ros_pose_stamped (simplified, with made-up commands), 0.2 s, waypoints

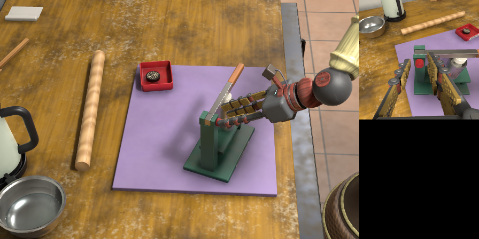R 636 475 229, 79 -20 -58, -24 -97 0, 37. Camera 577 1534 1224, 12 -72 -69, -99 -14 -3
pose: {position: {x: 0.6358, y: 0.4748, z: 0.2293}, orientation: {x: 0.882, y: -0.109, z: 0.456, w: 0.056}}
gripper: {position: 0.0365}

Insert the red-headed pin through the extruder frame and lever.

pose: {position: {x: 0.6115, y: 0.4805, z: 0.2556}, orientation: {x: 0.881, y: -0.116, z: 0.454, w: 0.059}}
gripper: {position: 0.0695}
